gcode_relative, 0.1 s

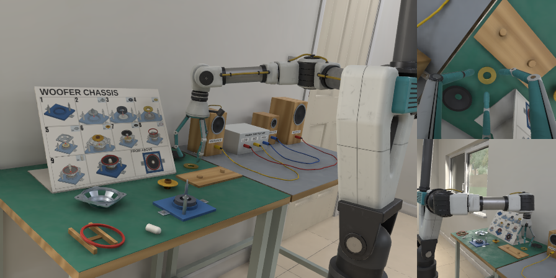R 689 -176 44, 0 0 -100, -18 98 0, 68, tips 0 -41 200, 35 20 200, -35 20 199. Base. Camera -217 824 435, 63 -74 -23, -74 -66 12

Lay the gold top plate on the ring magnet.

G91 G1 X-0.1 Y0.7 Z-6.6
